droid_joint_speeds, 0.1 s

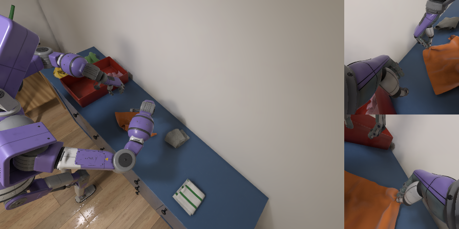R joints 87 46 -62 83 74 -56 -8, 611 -199 67, 0 0 -100, 79 62 0, 0, tips 16 38 125, 21 49 125, 4 47 126, -13 47 122. L joints 100 29 -76 106 48 -76 54, 542 3 130, 0 0 -100, -93 36 0, 36, tips 15 -21 124, 21 -72 125, 4 -72 125, -12 -73 122. Torso joints 420. Base. Camera 180 -614 1000, 49 26 -83, 67 -73 16

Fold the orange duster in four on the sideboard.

[0.00, 0.00, 0.00, 0.00, 0.00, 0.00, 0.00, 1.00, 0.000, 0.000, 0.000, 0.000, 0.000, 0.000, 0.000, 0.000, 0.000, 0.000, 0.000, 0.000, -0.17, -0.08, -0.10, 0.07, -0.11, 0.19, -0.16, 0.62, 0.000, 0.000, 0.000, 0.000, 0.000, 0.000, 0.000, 0.000, 0.000, 0.000, 0.000, 0.000, 0.000, 0.000, 0.000, 0.00]
